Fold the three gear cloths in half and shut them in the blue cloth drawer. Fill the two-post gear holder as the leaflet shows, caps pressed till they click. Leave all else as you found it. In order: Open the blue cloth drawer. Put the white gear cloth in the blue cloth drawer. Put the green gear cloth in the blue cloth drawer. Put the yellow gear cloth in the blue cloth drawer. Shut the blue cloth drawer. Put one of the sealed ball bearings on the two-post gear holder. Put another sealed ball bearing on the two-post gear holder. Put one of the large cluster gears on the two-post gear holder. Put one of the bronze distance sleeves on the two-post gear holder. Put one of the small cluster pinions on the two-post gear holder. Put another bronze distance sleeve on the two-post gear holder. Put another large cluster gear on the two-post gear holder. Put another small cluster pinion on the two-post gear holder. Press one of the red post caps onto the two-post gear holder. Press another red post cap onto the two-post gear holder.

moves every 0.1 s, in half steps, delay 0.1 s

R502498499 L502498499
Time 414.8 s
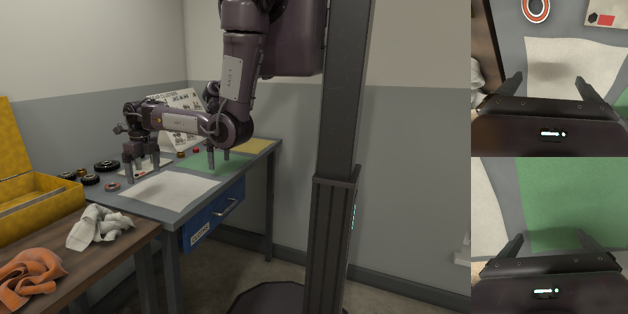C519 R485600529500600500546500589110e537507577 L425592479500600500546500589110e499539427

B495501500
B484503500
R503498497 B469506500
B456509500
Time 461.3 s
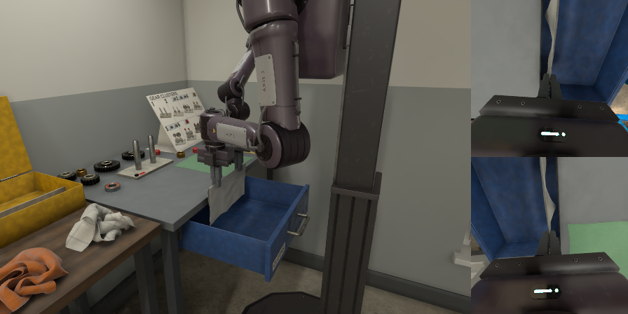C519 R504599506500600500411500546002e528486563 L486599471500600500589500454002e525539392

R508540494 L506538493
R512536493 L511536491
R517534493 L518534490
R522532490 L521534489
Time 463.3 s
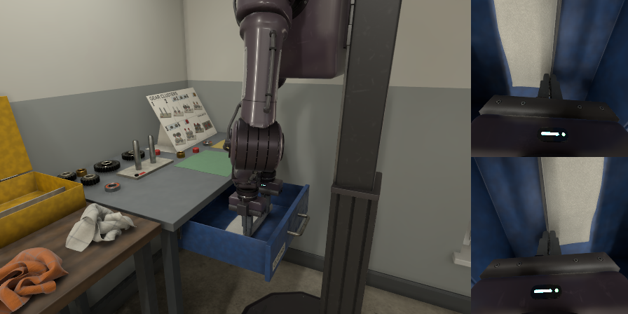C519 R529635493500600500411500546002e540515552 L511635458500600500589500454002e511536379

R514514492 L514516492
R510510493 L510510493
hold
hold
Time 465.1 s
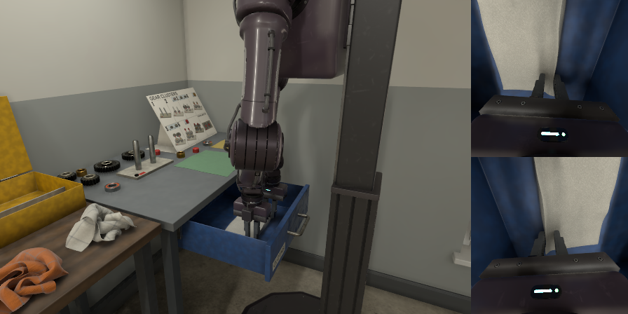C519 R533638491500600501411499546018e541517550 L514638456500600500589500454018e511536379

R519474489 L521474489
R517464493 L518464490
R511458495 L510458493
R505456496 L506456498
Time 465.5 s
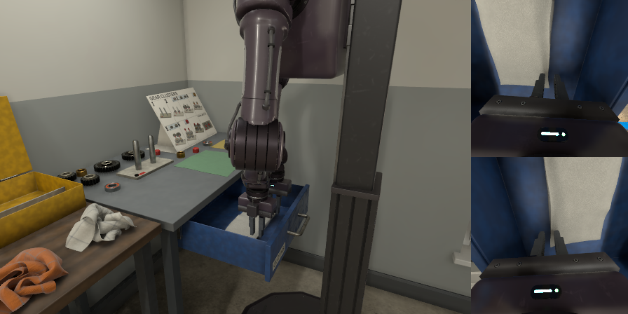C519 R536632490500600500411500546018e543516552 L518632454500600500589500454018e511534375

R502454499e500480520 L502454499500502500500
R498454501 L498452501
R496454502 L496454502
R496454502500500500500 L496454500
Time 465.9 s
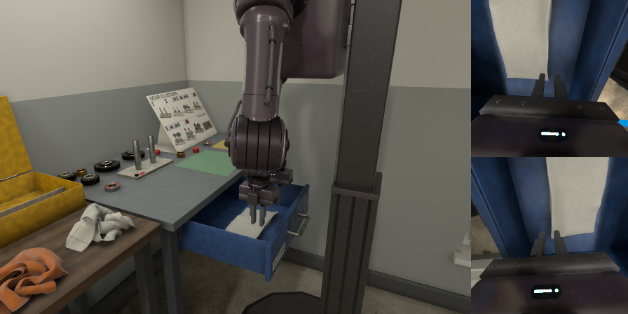C519 R536622489500600500411500546018e543512556 L518622454500600500588500453018e511532371

R493454503 L494454502
R492454506 L491454504
R492454506e497482512 L493456503
R493454503 L493454503
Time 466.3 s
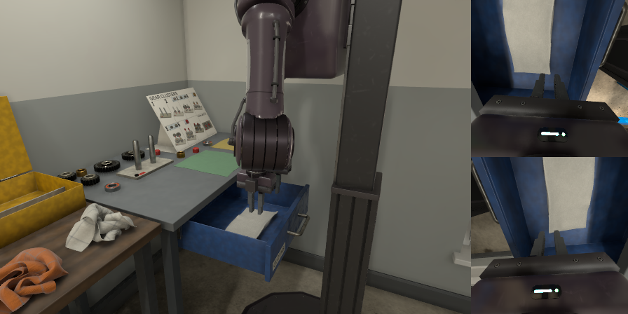C519 R535612490500600500411500546018e545508560 L516612454500600500588500453018e514531368

R493456503 L493456503
R494462502 L493462505
R494468502 L497468503
R496478502 L496476502
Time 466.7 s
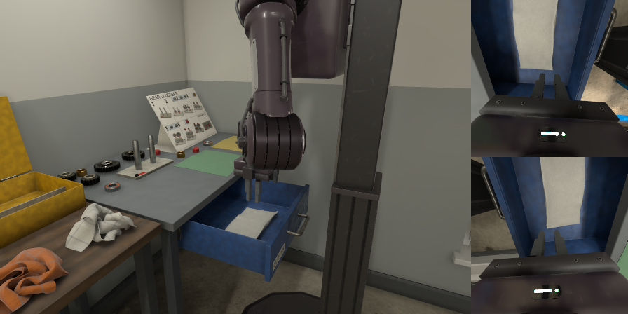C519 R533602491500600500411500546018e545505562 L515602456500600500588500453018e517530367

R498484501 L498484501
L500492500
hold
hold
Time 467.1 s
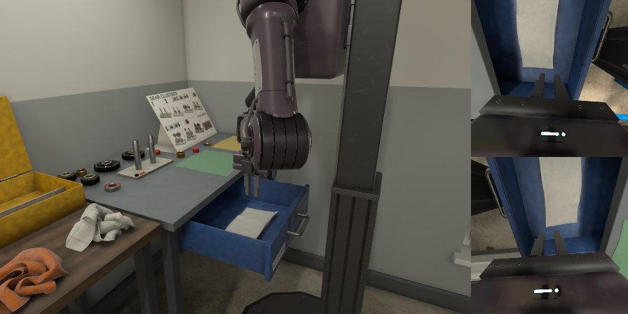C519 R532598492500600500411500546018e544504563 L514598456500600500588500453018e519530367

B500499500
B500492500
B500480500
B500466500
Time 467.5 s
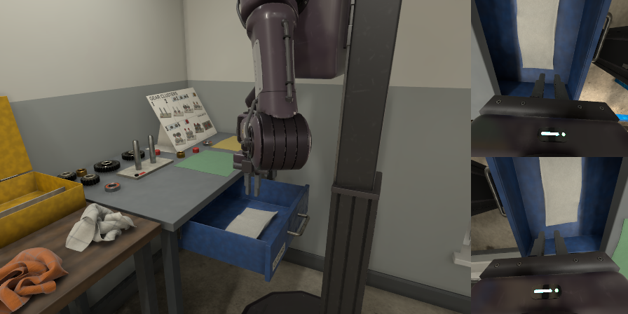C519 R533598493501600500411500546018e545504564 L514599457500600500588500453018e520530368

B500455500
B500449501
B500448501
B500452500
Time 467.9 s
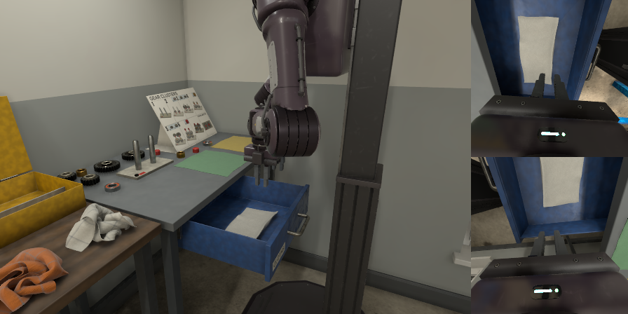C519 R542599512500600500411500546018e553504580 L524598476500600500589500454018e528531385

R499498492 L499500492 B500461500
B500472501
B500486501
hold
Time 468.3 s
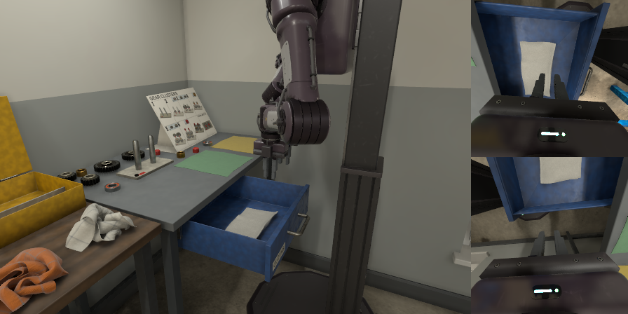C519 R550599526500600500411500546018e561504596 L532598490500600500589500454018e537530400

hold
R487498506 L487500506 B500499500
R473498523500500500505 L473498523500500500505
R459500542 L459496542
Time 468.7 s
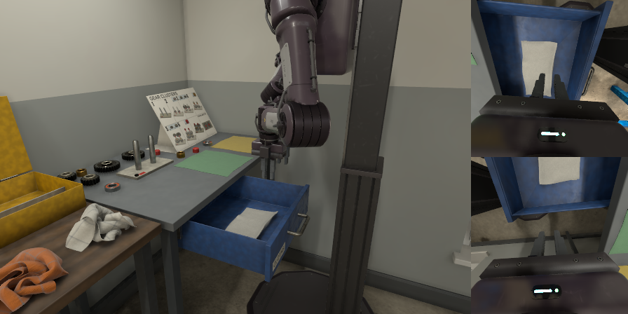C519 R547598526500600500411500546018e561504597 L529599490500600500589500454018e538531401

R446500547500500500510 L446498547498500501510
R432498549 L433498551
R424496552500500500514e490470513 L424498552502500499504
R423496553e487470510 L423496553
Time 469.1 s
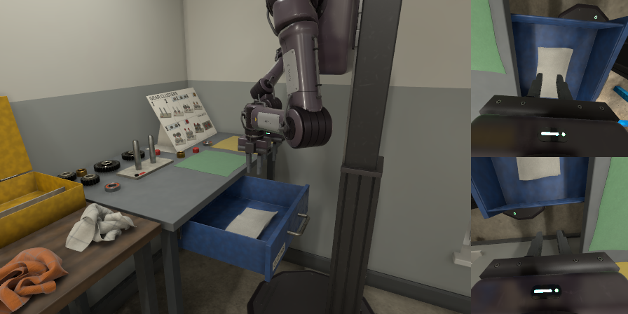C519 R534598538500600500411500546032e561499600 L516598502500600500589500454032e542536414

R423496555501500502505 L423496555501500502505
R423496555 L422496557
R424498557500500500504 L422496557501500502504
R422496556 L422496557
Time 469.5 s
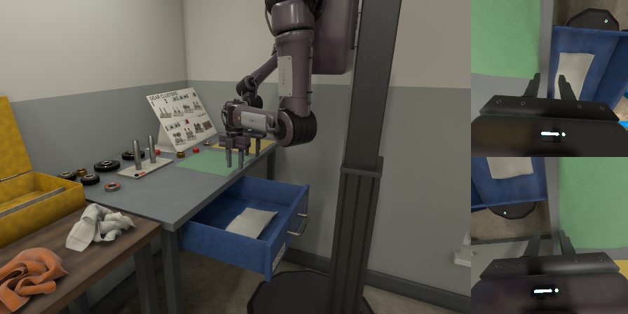C519 R517598550500600500411500546041e558494601 L499598515500600500589500454041e539539432

R423496555500500500504 L423496555500500500505
R423496555e467488488 L423496555
R427498553503500501503e463488485 L425496554
R435496547e467494484 L435496546
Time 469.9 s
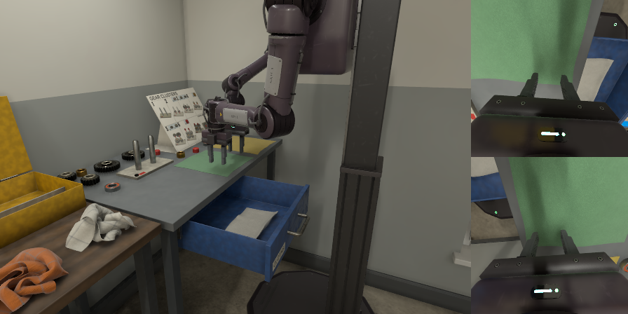C519 R500597563500600500411500546048e553491600 L481598527501600500589499453046e528539448

R449496537e471496484 L446496536503498501504
R463496525 L462496527
R476496515 L476498515
R488498507 L490498507
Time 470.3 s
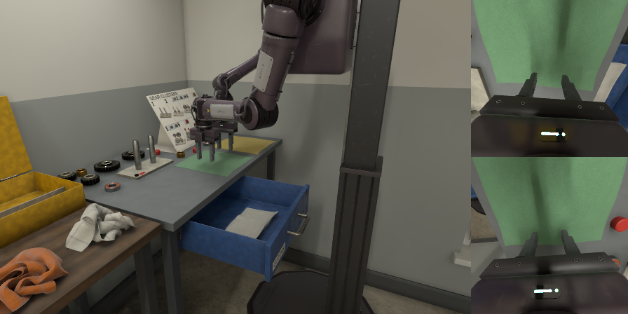C519 R489597571500600500411500546048e547490597 L470597535501600500589500454050e519535459

hold
R501498497 L501498497
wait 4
R500498496 L500498496
hold
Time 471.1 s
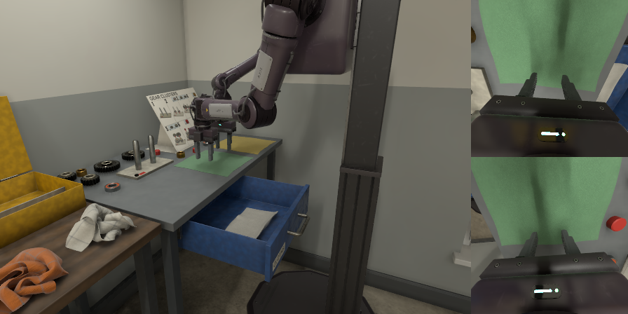C519 R488597572500600501411500546048e546490596 L469597536500600501589500454050e518534460

hold
R501498497
hold
R501506497 L501508497
R501520497 L500522496
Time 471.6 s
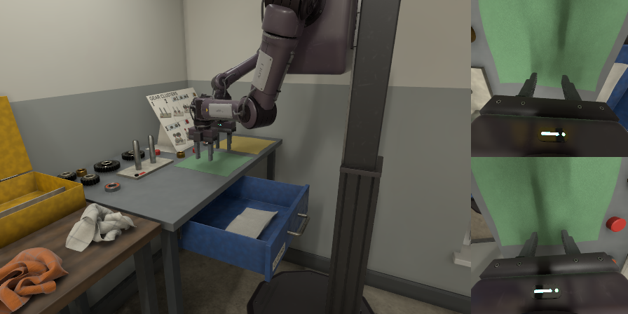C519 R488597571500600501411500546048e546490596 L469597536500600501589500454050e518534460

R501532497 L498532496498500501500
R501534497 L499534498
R502526499500500500500 L501524497
L501510497
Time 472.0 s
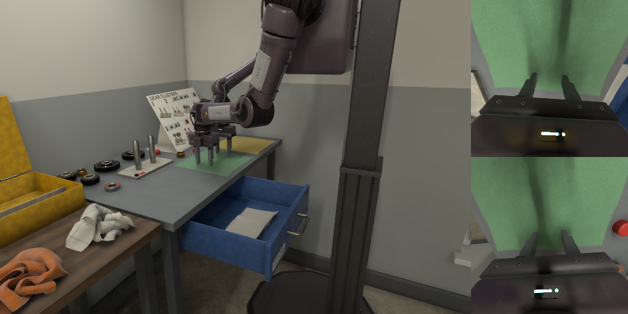C519 R487603571500600500411500546048e545493594 L469604536500600500589500454050e516534460

R501500497500500500500
hold
hold
R502498499 L501500497
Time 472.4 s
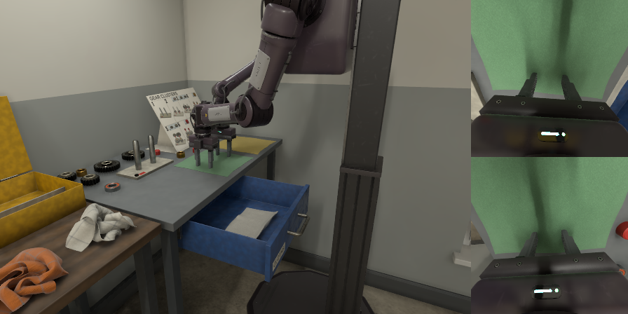C519 R487605571500600500411500546048e545494593 L469605536500600500589500454050e515534460

R502500499 L501502497
hold
R501500497 L501500497
R501500497 L501502497
hold
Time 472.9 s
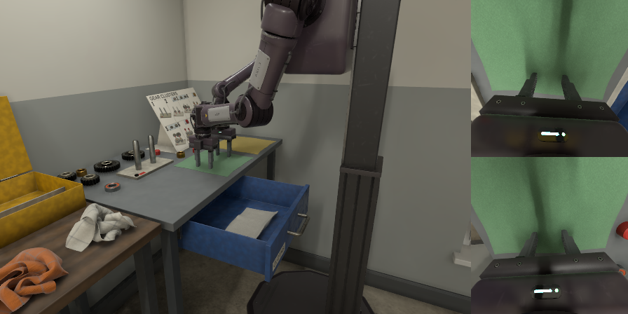C519 R487605571500600500411500546048e545494593 L469606536500600500589500454050e515534460

R501502497 L501502497
R501502497
R501500497500500500503 L501504497
R501502497
R501502497500500500493 L501504497500500500490
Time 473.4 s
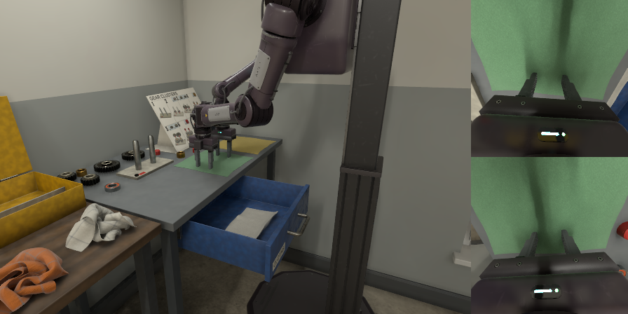C519 R487606571500600500411500546048e545494593 L469606536500600500589500454050e515533460

L501502497500500500490
R501504497500500500490 L501502497500500500490
hold
R504502498 L501504497
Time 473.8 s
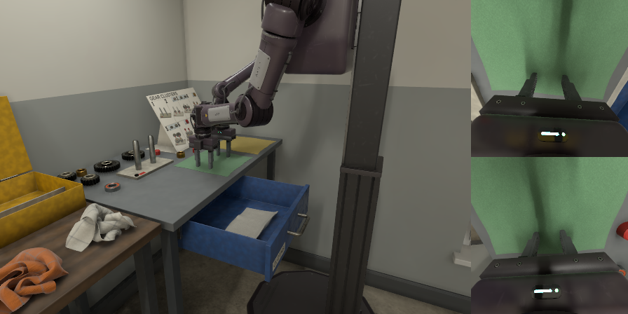C519 R487606571500600500411500546041e545494593 L469606536500600500589500454045e515533460

hold
R502502499500500500494 L501504497500500500494
hold
R501504497 L501502497
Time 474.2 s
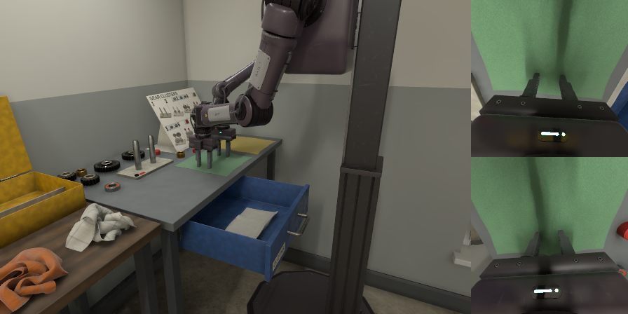C519 R487606571500600500411500546035e545494593 L469606536500600500589500454041e515533460

hold
hold
R502502499 L500504496
R502502499500500500492 L501504497500500500492
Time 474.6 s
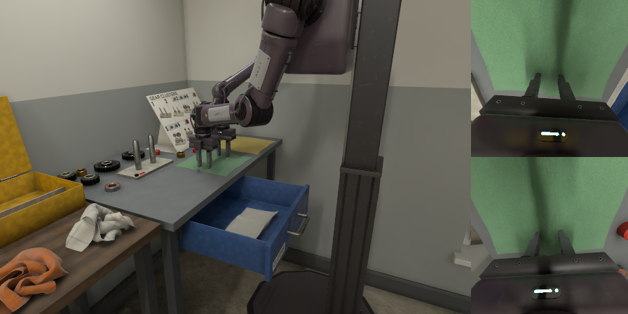C519 R487606571500600500411500546035e545494593 L469606536500600500589500454035e515533460

hold
hold
R502504499
L503502497
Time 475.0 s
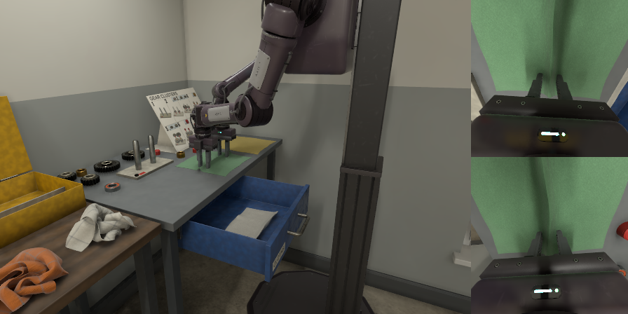C519 R487606571500600500411500546028e545494593 L469606536500600500589500454028e515533460

hold
R504502498500500500492 L501504497500500500493
hold
hold
R502504499 L501504497500500500490
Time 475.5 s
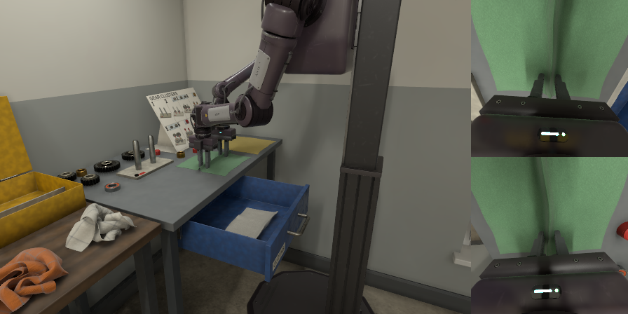C519 R487606571500600500411500546020e545494593 L469606536500600500589500454021e515533460

R502504499500500500493
hold
hold
R504502498
R504502498502500499493 L502504495500500500494
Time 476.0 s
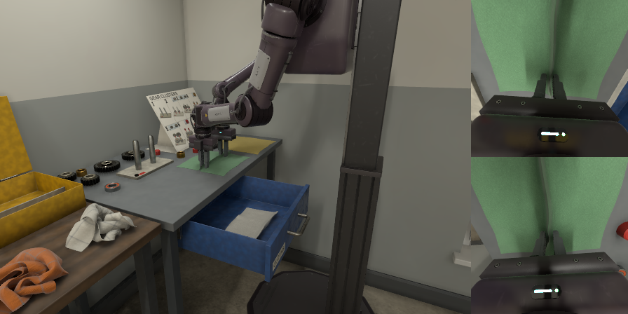C519 R487606571500600500411500546014e545494593 L469606536500600500589500454013e515533460

R502504499502500499493 L502504495500500500494
L502504495500500500495
R502502499
hold
R502502499500500500495
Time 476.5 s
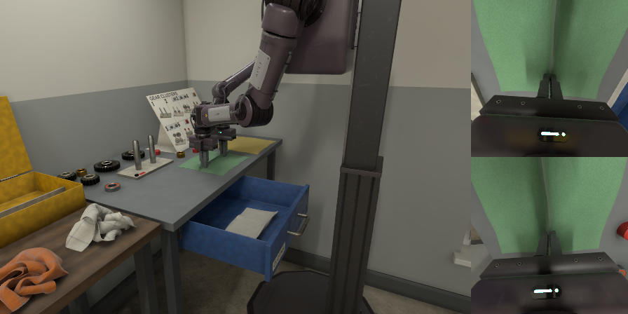C519 R488606571500600500411500546004e545494593 L469606536499600500589501454004e515534460

hold
hold
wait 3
L501504497e480494504
Le469490505
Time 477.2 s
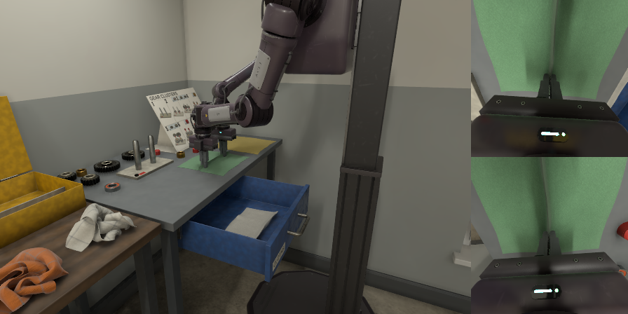C519 R488606571500600500411500546002e545494593 L469606536499600500589501454002e515534460

Le467488505
Le468486507
Le465482509
Le462480508
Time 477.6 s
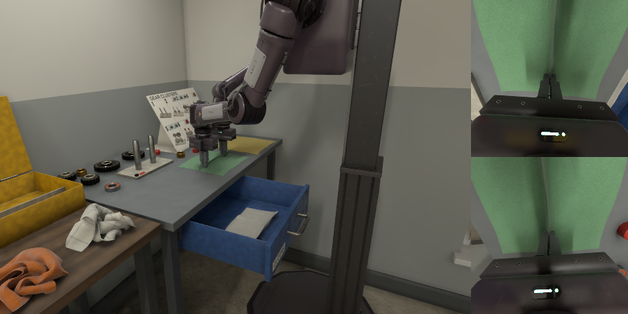C519 R488606571500600500411500546002e545494593 L469606536499600500589501454002e509532460

Le460478508
Le459476511
Le459474511
Le459472511
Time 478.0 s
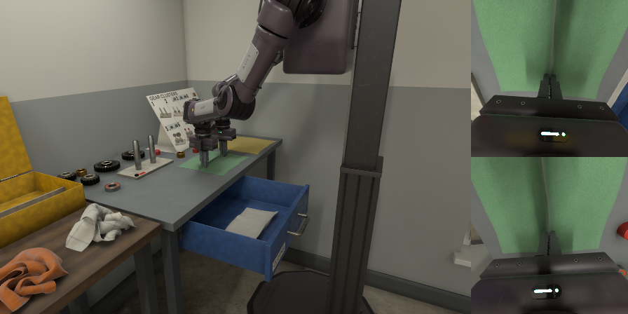C519 R488606571500600500411500546002e545494593 L469606536499600500589501454002e501528461

Le460470513
Le462470514
Le464468513
Le465466515
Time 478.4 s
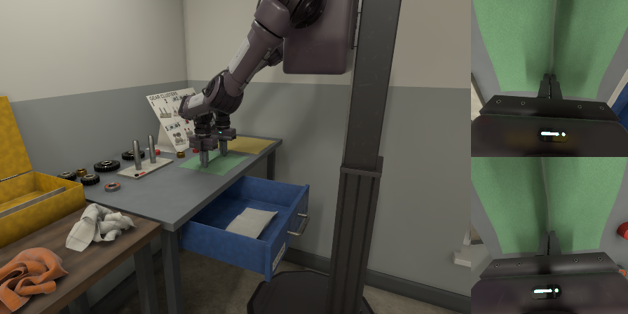C519 R488606571500600500411500546002e545494593 L469606536499600500589501454002e493522463

Le468466516
Le472466516
Le475466517
Le477466518
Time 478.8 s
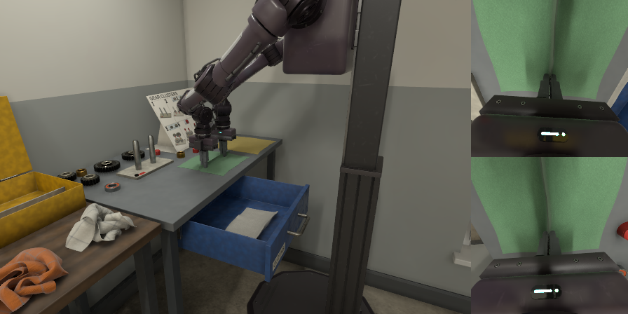C519 R488606571500600500411500546002e545494593 L469606536499600500589500454002e486515465

Le480466519
Le483466521
Le484466522
Le486466523
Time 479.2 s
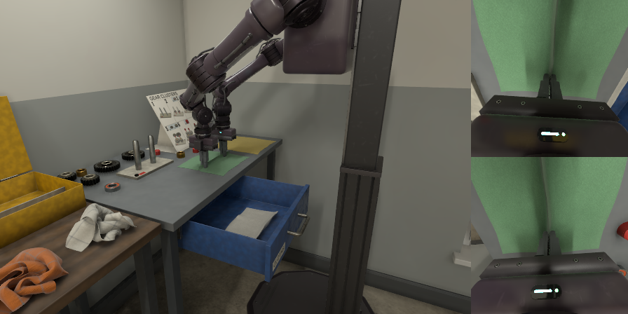C519 R488606571500600500411500546002e545494593 L469606536500600500589500454002e481508468

Le490468522
R502492499 L501494497
R502480499 L501480497
R499462498 L500464496e484478498
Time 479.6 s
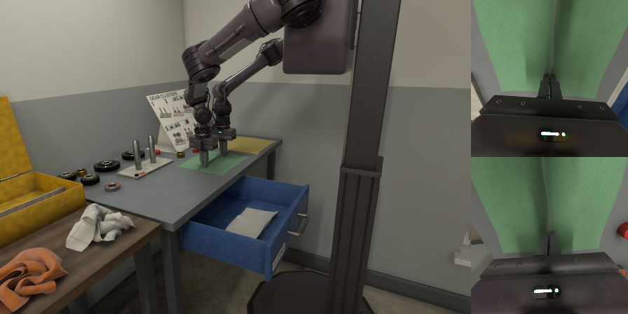C519 R488605571500600500411500546002e545494593 L469605536500600500589500454002e478501471

R501450497 L502450495
R503442497 L503442497499500498500
R503436497 L503438497
R502436499 L503436497
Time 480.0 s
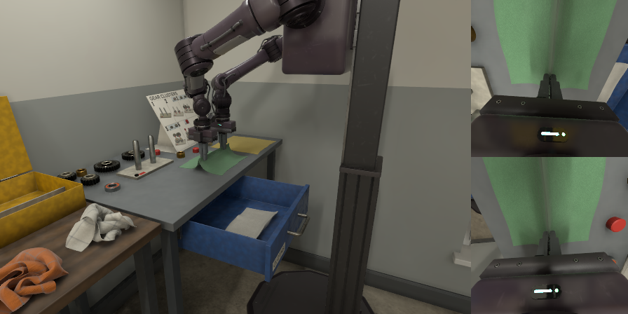C519 R487595571500600500411500546002e547489597 L469596536500600500589500454002e474496468

R501438497 L500438496
R502446490499502498500 L502444490e482464495
R505452481 L505452481e480458489
R507462471 L509462470e480464478
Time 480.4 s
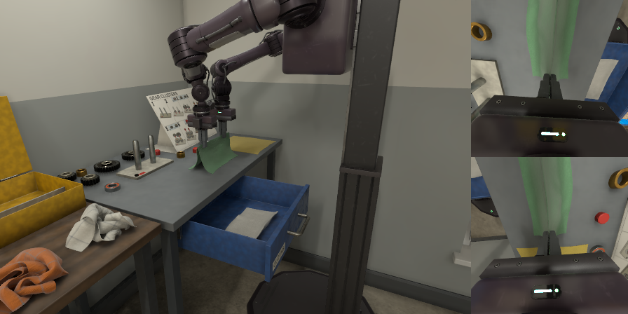C519 R488582571500600500411500546002e549484600 L469582535500600500589500454002e470490465

R511474460 L511474460e480468474
R514484451e483492492 L513484449e479466467
R515492444e476482489 L514492442e482476458
R514496437e474490485 L517498438e485488456
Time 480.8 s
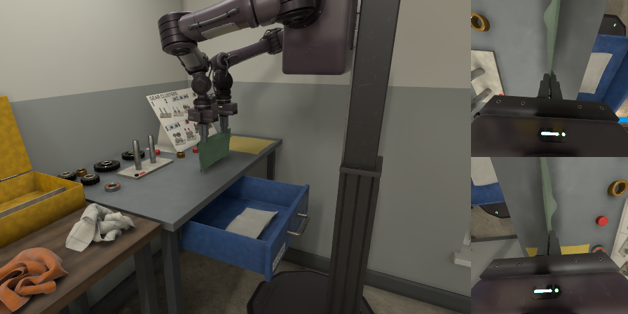C519 R490576563500600500412500547002e548482600 L471576527500600500589500454002e465482459

R516498436e475504482 L516500436
R518500436e474504481 L516498436
R519500437e469492479 L518498436
R517498438e468492477 L517498438
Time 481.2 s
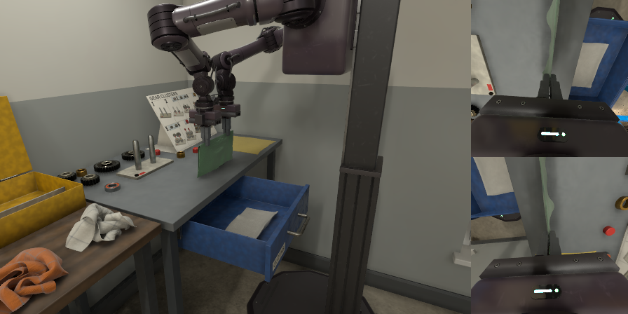C519 R493576549500600500411500547002e542481597 L475576514500600500589500454002e462480447

R517498438 L517500438
R517500438e471504473 L517500438
R517500438e465492469 L517498438
R517498438e467494469 L517498438
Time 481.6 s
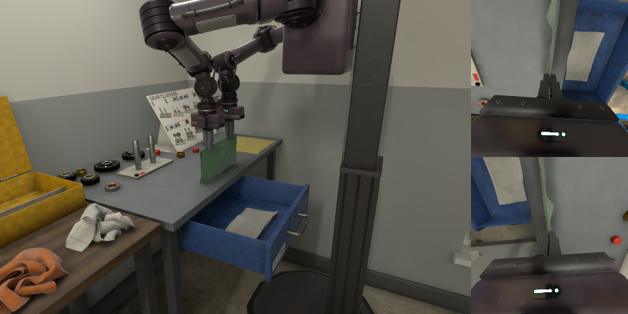C519 R496576536500600500411500547002e536480591 L478576500500600500589500454002e461479434

R519498437e470504465 L519500437
R519498437e469502463 L517500438
R518500440e465490459 L518498440
R517502443e468496457 L519500442
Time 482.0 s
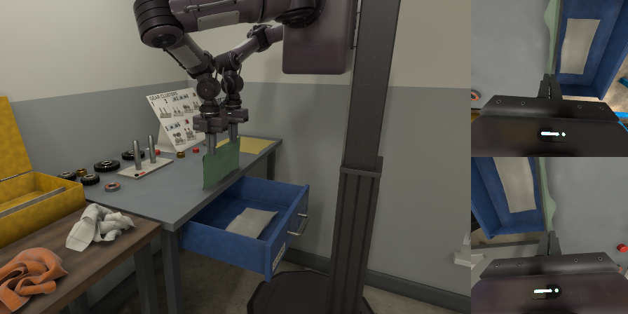C519 R500576522500600500411500547002e528480584 L481576487500600500589500454002e463478422

R516504445e474504461 L517504445
R515512454e482518464 L514514452
R513522464e487520471 L512522462
R510534474 L509534475e513518479
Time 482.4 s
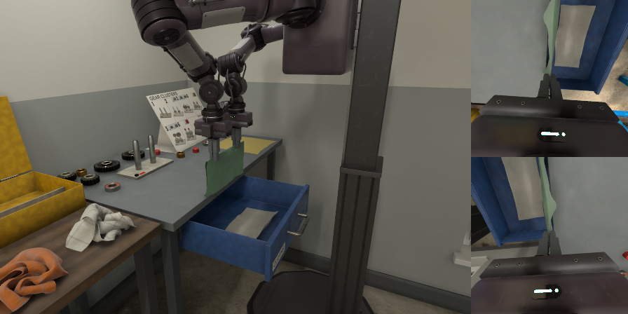C519 R503577510501600500411500547002e523480575 L485577474501600500589499454002e466478410

R506544484 L506544484e511526491
R506552493 L505552491
R504558498e509540490 L504558498
R503562501e511542491 L503560501
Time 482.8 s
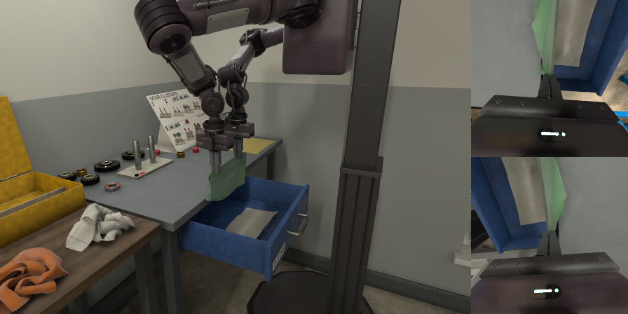C519 R504587506501600500411501547002e522486570 L486587470501600500589499454002e468482407

R503560501e510538487 L503558501
R503552501 L502552499
R504542500 L502542499
R503530501 L503530501
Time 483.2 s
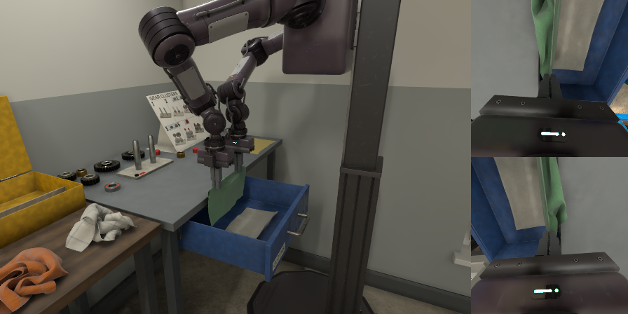C519 R504600506501600500411501546002e524494567 L486600470501600499589499454002e469488410

R501520502 L503520501
R503510501
hold
R503498501
